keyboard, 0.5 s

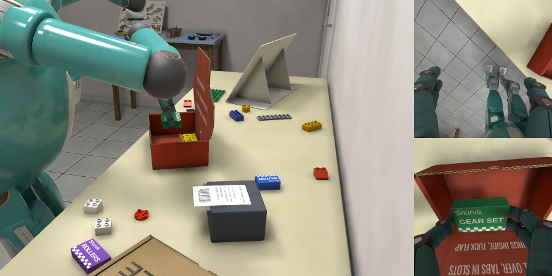R -102 379 1024, 30 95 5, -16 0 99, 75, tips 0 -49 146, 12 43 147, -12 43 147. L -235 321 1315, 1 100 0, 45 -1 -90, 126, tips 0 75 145, 12 -74 147, -12 -74 147. Base. Camera 498, 0 40 92, 100 -1 0

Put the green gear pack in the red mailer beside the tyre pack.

R> a4 w14 x15
